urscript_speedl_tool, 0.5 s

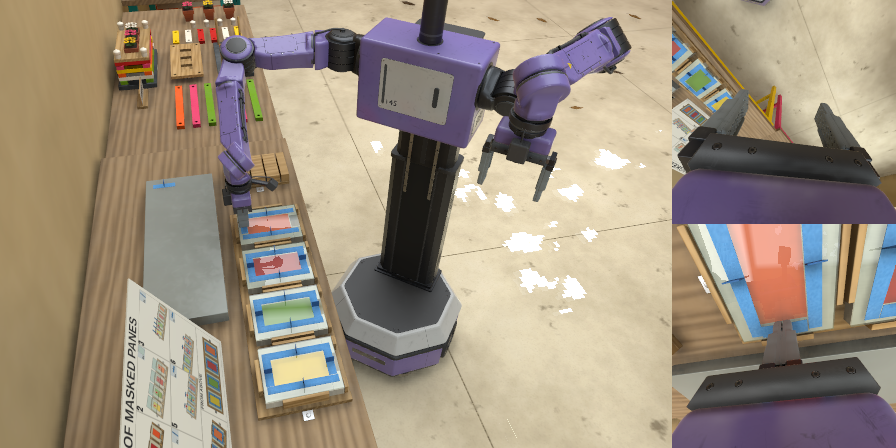R -233 1033 1120, 0 100 0, 23 0 -97, 0. L 341 630 800, 0 100 0, 89 0 -46, 94. Base. Camera 1054, 2 68 73, 100 -2 0

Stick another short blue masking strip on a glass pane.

speedl(in_tool([0.004, 0.000, 0.007, 0.00, 0.00, 0.02]), a=5) # right
rq_move(254) # right
speedl(in_tool([0.000, 0.000, 0.000, 0.00, 0.00, 0.00]), a=5) # left
rq_move(0) # left
set_base([0.000, 0.000, 0.000])
